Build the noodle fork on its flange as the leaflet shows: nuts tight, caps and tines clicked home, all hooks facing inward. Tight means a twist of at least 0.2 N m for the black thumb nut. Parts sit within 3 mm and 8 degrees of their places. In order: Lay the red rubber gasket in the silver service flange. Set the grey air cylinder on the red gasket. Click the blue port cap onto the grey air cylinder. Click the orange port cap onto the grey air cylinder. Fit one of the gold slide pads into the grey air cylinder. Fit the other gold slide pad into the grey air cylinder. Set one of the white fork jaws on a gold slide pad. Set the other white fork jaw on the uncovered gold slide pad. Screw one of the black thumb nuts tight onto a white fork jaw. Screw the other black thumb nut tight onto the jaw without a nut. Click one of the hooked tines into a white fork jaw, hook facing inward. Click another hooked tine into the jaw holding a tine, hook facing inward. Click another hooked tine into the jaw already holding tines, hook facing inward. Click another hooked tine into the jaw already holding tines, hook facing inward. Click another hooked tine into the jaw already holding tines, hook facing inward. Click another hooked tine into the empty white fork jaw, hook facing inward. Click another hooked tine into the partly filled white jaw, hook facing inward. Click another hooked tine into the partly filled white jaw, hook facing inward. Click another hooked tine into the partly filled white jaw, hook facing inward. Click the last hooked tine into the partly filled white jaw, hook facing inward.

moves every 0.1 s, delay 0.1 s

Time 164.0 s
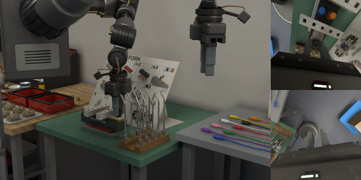C514 R544554506499600500516500401028e511473456 L482616620500600500570500571025e488518673

L500500500500559500500
L500500500500559500500e502495498
L500500500500559500500
L500500500500559500500
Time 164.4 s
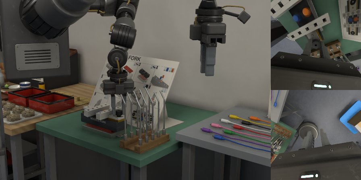C514 R544554506499600500516500401028e511473456 L483616620500600500600500495025e488516672

L500500500500559500500
L500500500500559500500e502496497
L500500500500559500500
L499500500500559500500
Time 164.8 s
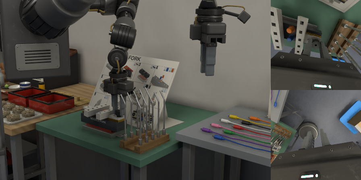C514 R544554506499600500516500401028e511473456 L483617620500600500565500424025e489515672

L499500500500559500500e501497498
L499500500500559500500
L499500500500560500500e501494498
L499500500500559500500
